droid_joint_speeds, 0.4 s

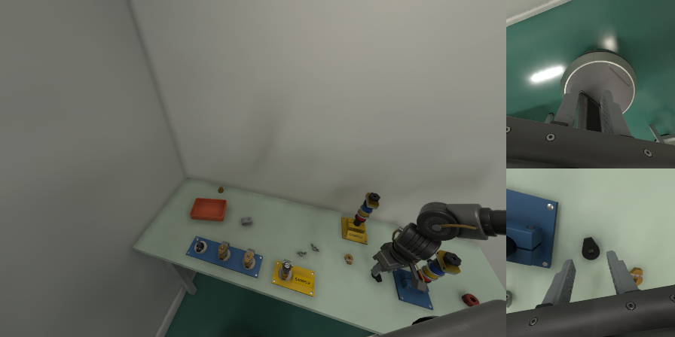R joints 76 80 -122 115 -47 -20 120, 283 -503 51, 0 0 -100, 3 100 0, 44. L joints -32 16 -17 135 20 -100 -147, 189 259 19, 0 0 -100, 50 -87 0, 30. Torso joints 825. Base. Camera 131 -18 748, 73 -15 -67, -21 -98 0

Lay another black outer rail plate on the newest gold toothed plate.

[-0.01, 0.00, 0.00, -0.01, 0.02, 0.00, -0.02, 0.60, 0.00, 0.00, -0.01, 0.00, -0.01, 0.00, 0.02, 0.73, 0.000, 0.000, 0.000, 0.000]
